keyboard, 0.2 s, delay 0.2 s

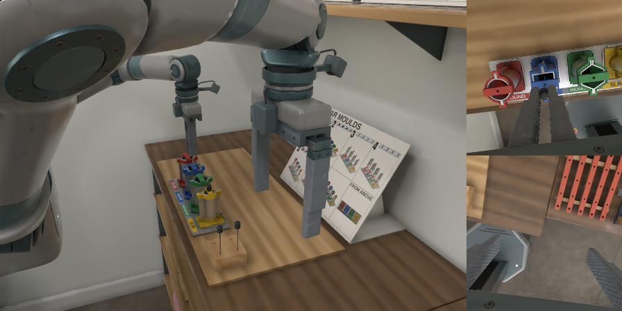R 69 296 489, 0 100 0, 42 0 -91, 128. L -138 466 1093, 1 100 2, 34 2 -94, 13. Base. Camera 638, -1 41 91, 100 2 0

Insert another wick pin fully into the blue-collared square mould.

L> f6 w1 x4
